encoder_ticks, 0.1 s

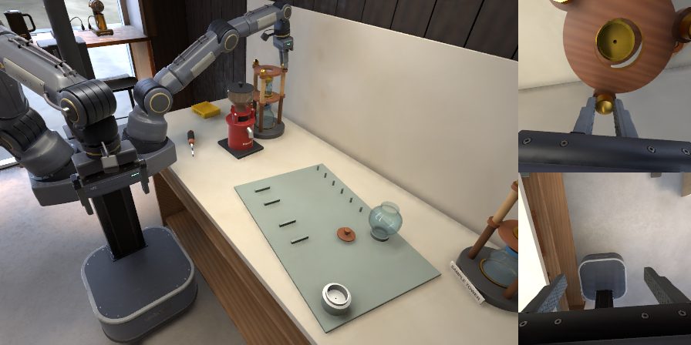R joints -33 38 -14 75 -10 76 25, 511 -57 318, 0 0 -100, 0 -100 0, 110. L joints 90 40 -19 21 19 90 158, 26 840 334, 2 18 -98, -97 25 3, 25. Torso joints 579. Base. Camera 1094 -131 781, -62 50 -60, 60 80 4
1674,2482,1892,2898,1929,2910,2330,110,3074,2498,1826,2291,2269,3071,3851,25,579,0,0,2048

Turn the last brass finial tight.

1674,2482,1892,2897,1929,2910,2330,110,3076,2501,1832,2285,2265,3075,3789,0,579,0,0,2048
